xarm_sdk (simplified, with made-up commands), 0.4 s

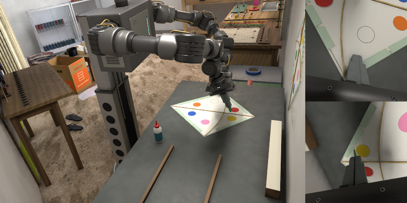R 558 -87 88, 37 -3 -93, -92 7 -37, 0. L 487 142 16, -4 -58 -82, -100 6 0, 0. Base. Camera 651 -1077 713, -38 78 -50, 92 36 -14
right.set_servo_cartesian([558.4, -87.4, 88.4, -158.0, -0.1, -94.1])
right.set_gripper_position(2)
left.set_servo_cartesian([487.2, 141.6, 16.3, 179.9, -35.4, -93.4])
left.set_gripper_position(0)
base.move(0.0, 0.0, 0.0)

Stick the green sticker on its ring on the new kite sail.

right.set_servo_cartesian([518.2, 25.3, 77.7, -158.0, -0.2, -94.8])
left.set_servo_cartesian([486.7, 141.8, 13.1, 180.0, -35.1, -93.6])
